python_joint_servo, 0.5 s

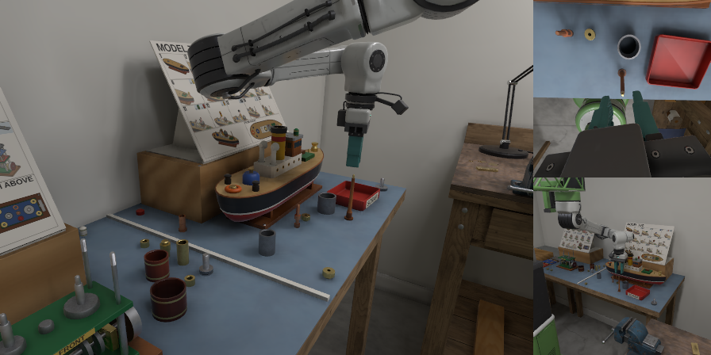R joints 0 70 100 131 -68 -96 -131, 436 -264 154, 0 0 -100, -1 -100 0, 31. Torso joints 554. Base. Camera 389 567 376, 29 -90 -32, -95 -31 3
arm.servo_j([0.002, 1.217, 1.751, 2.279, -1.186, -1.669, -2.282])
arm.gripper.move(0.031)
torso.move(0.554)
base.move(0.000, 0.000, 0.000)

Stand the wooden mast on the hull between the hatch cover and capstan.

arm.servo_j([0.002, 1.199, 1.776, 2.272, -1.157, -1.660, -2.283])
